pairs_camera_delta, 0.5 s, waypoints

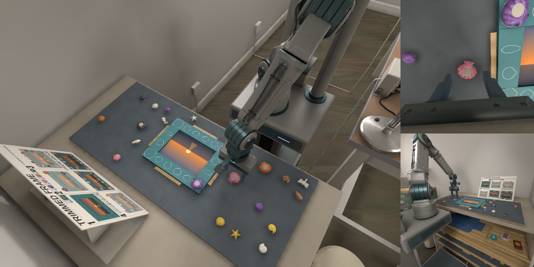R 120 134 886, 4 59 81, -79 -47 39, 59. Base. Camera 864, -4 -58 -82

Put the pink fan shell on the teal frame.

position x=+0 y=+19 z=+24 rotation rx=+0.5 ry=+0.2 rz=+0.1 | base forward=+0 left=+0 turn_left=+0.0
